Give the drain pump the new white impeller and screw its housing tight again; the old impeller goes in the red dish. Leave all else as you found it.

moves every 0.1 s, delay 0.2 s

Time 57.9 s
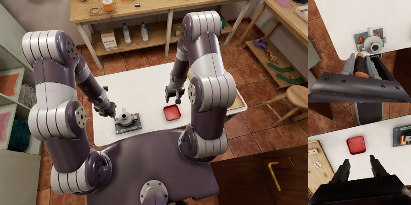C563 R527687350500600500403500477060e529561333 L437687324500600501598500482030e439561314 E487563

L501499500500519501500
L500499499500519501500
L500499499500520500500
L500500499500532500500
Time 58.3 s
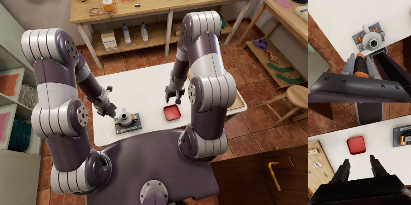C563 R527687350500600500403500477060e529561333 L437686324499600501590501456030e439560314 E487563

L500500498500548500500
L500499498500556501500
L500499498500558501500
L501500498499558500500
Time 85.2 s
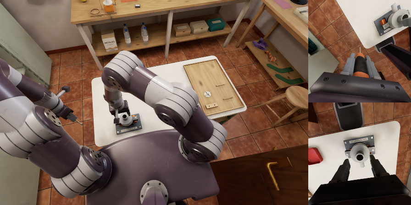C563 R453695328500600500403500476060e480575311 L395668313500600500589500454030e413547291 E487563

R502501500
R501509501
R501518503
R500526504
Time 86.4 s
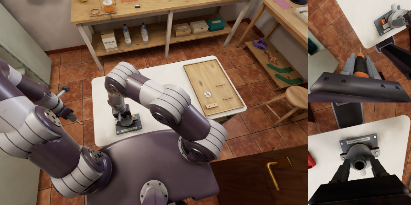C563 R453710330500600500403500477060e476589314 L395668313500600500589500454030e413547291 E487563

R501499499500500500461
hold
R501498499
R501496499
R501493500
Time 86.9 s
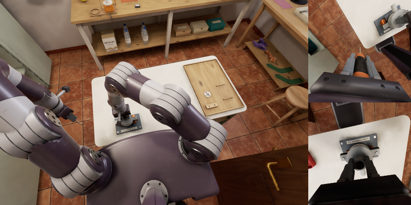C563 R452710330500600500403500477033e476589314 L395668313500600500589500454030e414547291 E487563

R501492500
R502493499
R502495499
hold
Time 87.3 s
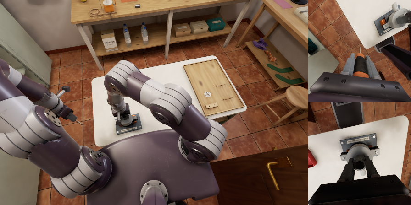C563 R452708330500600500403500477033e477587314 L395668313500600500589500454030e414547291 E487563

hold
R501499499
R501497499
R501489499
R503479501
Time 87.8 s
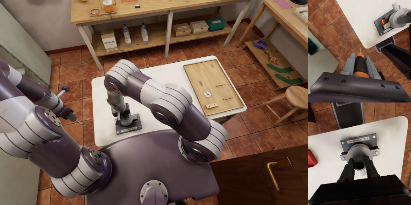C563 R453707330501600500403500477033e477586314 L395668313500600500589500454030e414547291 E487563

R508469506
R514465514
R524473525500500500500
R532486535
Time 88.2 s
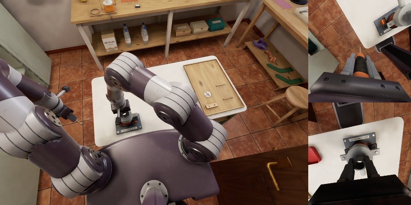C563 R454697332500600500403500476033e480579313 L395668313500600500589500454030e414547291 E487563

R536496540
R538501542
R538504542
R537509540
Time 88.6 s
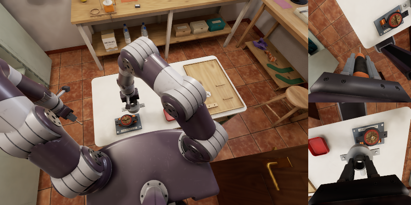C563 R467692348500600499403500476033e490573321 L395668313500600500589500454030e413547291 E487563

R533519535
R528531529
R519543520
R510551510
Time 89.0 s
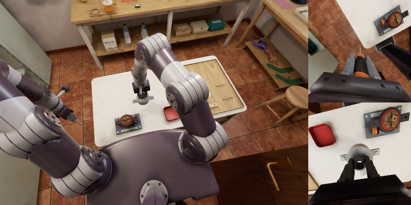C563 R482698364500600499403500476033e499578333 L394668313500600500589500454030e413547291 E487563

R504552503
R501548500
R501539499
R501527499
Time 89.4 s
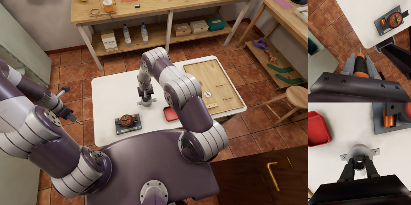C563 R486719368501600499403500477033e501597340 L394668312500600500589500454030e413547290 E487563

R501516499
R501509499500500500519
hold
hold
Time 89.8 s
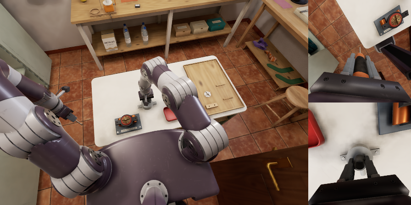C563 R486730368500600500403500477033e500609341 L394668312500600500589500454030e413547291 E487563

R501499499
R501498499
R501489499
R501478498
R500463497
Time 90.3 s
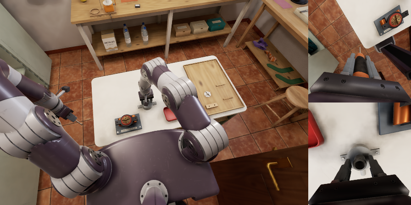C563 R486730368501600500403500477052e500610341 L394668313500600500589500454030e413547291 E487563

R497452494500500500480
R490452485
R482459476
R473472467
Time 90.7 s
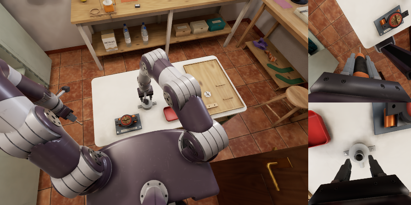C563 R485716367500600500403500476050e500596339 L394668312500600499589500454030e413547290 E487563

R467485460
R464494456
R463498455
R464499456
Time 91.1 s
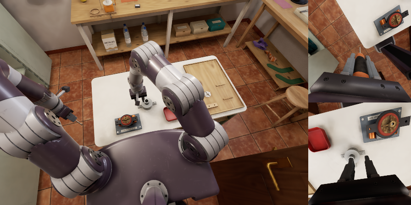C563 R473703355500600501403501476032e493583329 L394668313500600500589500454030e413547291 E487563

R465500457
R474500466
R482500476
R491500488
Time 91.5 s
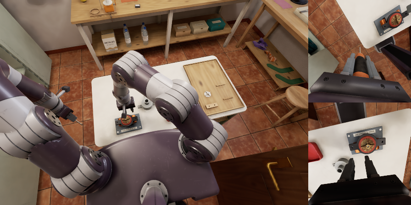C563 R458703336501600501403501476032e482582317 L395668313500600500589500454030e413547291 E487563

R498499496
R501499499
hold
R501501499500499500500
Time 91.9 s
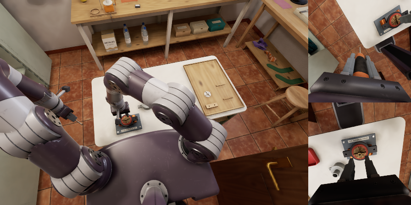C563 R453703330501600500403501477032e478583313 L395668313500600500589500454030e414547291 E487563

R501506499500493500500
R501513499500485500500
R501523500500477501500
R501529500500473501500
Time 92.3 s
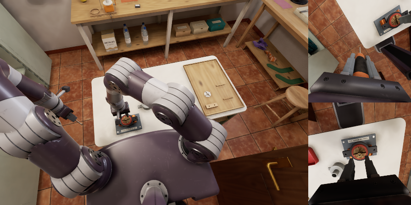C563 R452704330501600500404501472032e478584313 L395668313500600500589500454030e413547291 E487563

R502525499500480500500
R501516499500490500468
R501507499
hold
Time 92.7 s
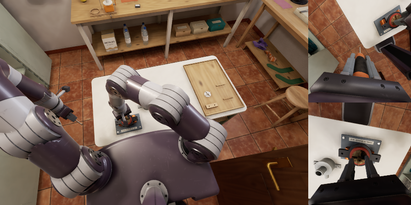C563 R453715330501600500418500443032e476593314 L395668313500600500589500454030e414547291 E487563

R501502499
hold
R501500499
R501497499
R501493499
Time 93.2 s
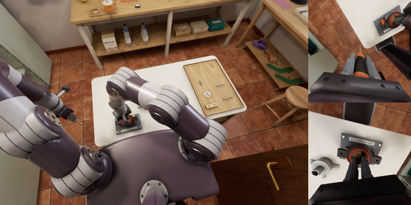C563 R452717330501600500420500440014e475595315 L394668313500600500589500454030e413547291 E487563

R501488499
R501482499
R501479499
R500480499
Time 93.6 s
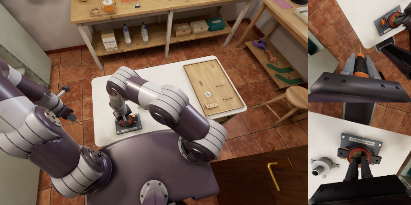C563 R453716329501600500420500440014e476594313 L395668312500600499589500454030e414547290 E487563

R501483499
R502489499500500500500
R501494500
hold
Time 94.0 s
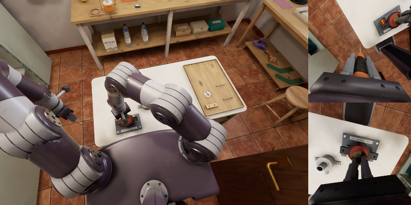C563 R452709330500600500420500440014e477588313 L395668313500600500589500454030e413547291 E487563

hold
hold
hold
R502499499
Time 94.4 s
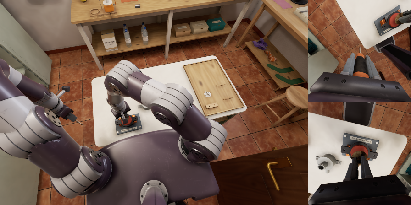C563 R452707330500600500420500440014e477586313 L395668313500600500589500453030e414547291 E487563

R503499500
R511498501
R521497502
R536496505
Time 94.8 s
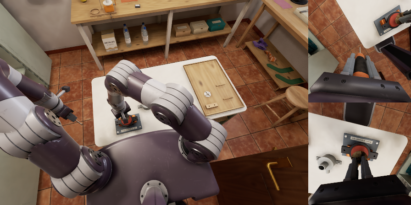C563 R453707330500600500420500440014e478586313 L395668313500600500589500454030e414547291 E487563

R550497507
R555499509e522491522 Le500500500
R557502509
R557505509
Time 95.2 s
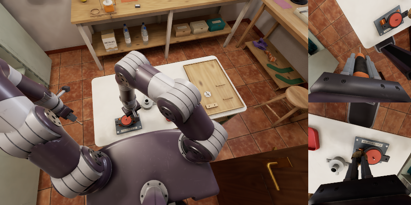C563 R470706333499600500420500440014e484582318 L395668313500600500589500454030e414547291 E487563

R556506508e530503528 Le500499500
R556508508e534505529
R555508510e539508529 Le499500500
R555509510
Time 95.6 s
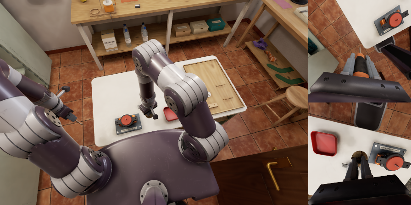C563 R494709337500600500420500440014e496581330 L394668313500600500589500454030e413547291 E487563

R556510508
R555509508
R553509508
R542507507
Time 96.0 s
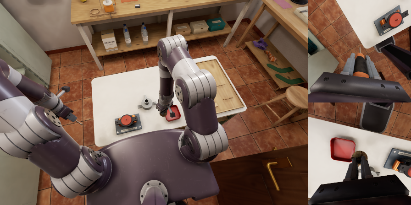C563 R517713341500600500420500440014e514585341 L394668313500600500589500454030e413547291 E487563

R528504504
R514502502
R504500501500500500500
hold
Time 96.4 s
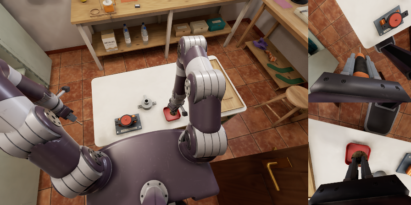C563 R533716344500600500420500440014e531588345 L394668313500600500589500454030e412547291 E487563

hold
R500510503
R499521508
R498532511
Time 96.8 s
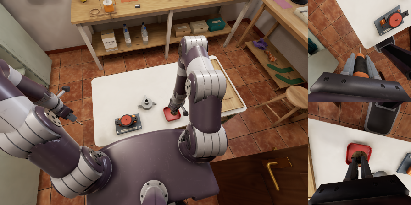C563 R533716344500600500420500440014e533588346 L394668313500600500589500453030e413547291 E487563

R497538512
R498535508
R499526504
R500517501
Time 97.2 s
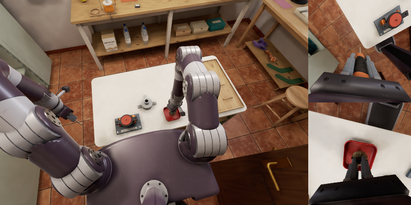C563 R532731349500600499420500440014e532601348 L394668313500600500589500454030e413547291 E487563

R500510499501500500520
R501504499
hold
hold
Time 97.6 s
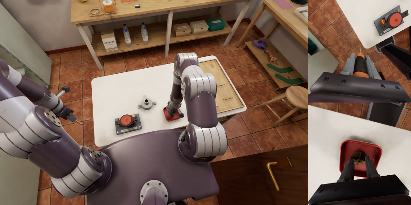C563 R532738350500600500420500440034e532610349 L394668313500600500589500454030e413547291 E487563

R500497499
R500489499
R502480500
R509468504500501500500
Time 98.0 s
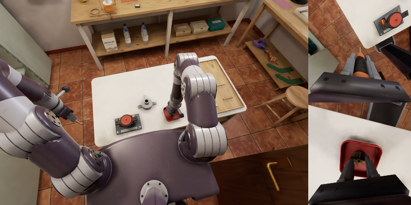C563 R532737350500600500420500440034e532610349 L394668313500600500589500454030e413547291 E487563

R516461509500503500500
R528467517499506500500
R539478524499508500500
R545489529500509500500
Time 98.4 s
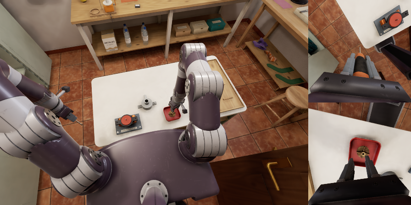C563 R539722354500600500417500444034e539595348 L394668313500600500589500454030e413547291 E487563

R548496531500510500500
R549499531500510500500
R549498531500509499500
R549498530500510499500
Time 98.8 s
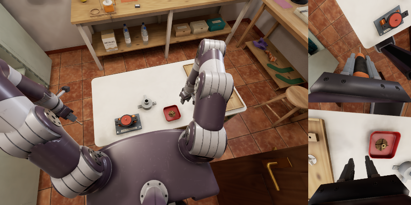C563 R556719365500600500411500454034e550593348 L394668313500600500589500454030e413547291 E487563

R549498531500510499500
R548499531500510499500
R546499529501509499500
R536499522501507500500
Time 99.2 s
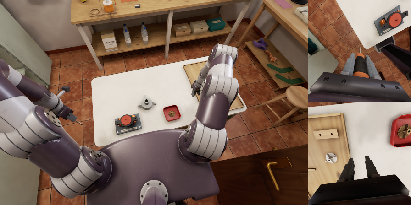C563 R576719379500600499405500467034e563599347 L394668313500600500589500454030e413547291 E487563

R525499514501505500500
R512499507
hold
R500499500500500499500
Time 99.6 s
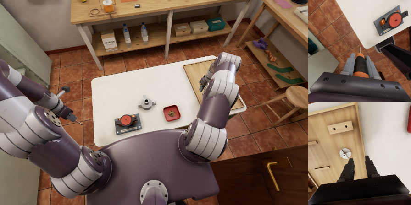C563 R590718387499600500403499477034e570608345 L394668312500600500589500454030e412547291 E487563

hold
hold
hold
hold
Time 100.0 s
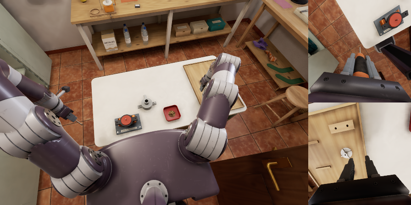C563 R590719388500600500403500477034e571609345 L394668313500600500589500454030e413547291 E487563

R499498499
R498498499
hold
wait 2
B500496500
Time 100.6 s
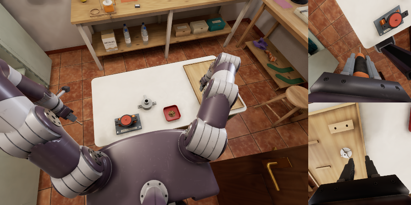C563 R590718388500600500403500477034e570608346 L394668313500600500589500454030e413547291 E487563

B500484500
R501500499 B500470500
B500462500
B500467500
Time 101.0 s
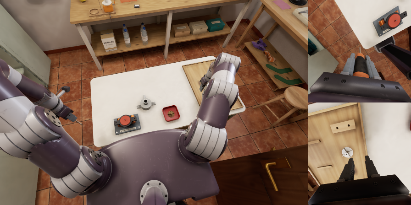C563 R592717388501600500403501477034e572608346 L395669313501600500589499454030e414547291 E487563

B500479500
hold
hold
hold
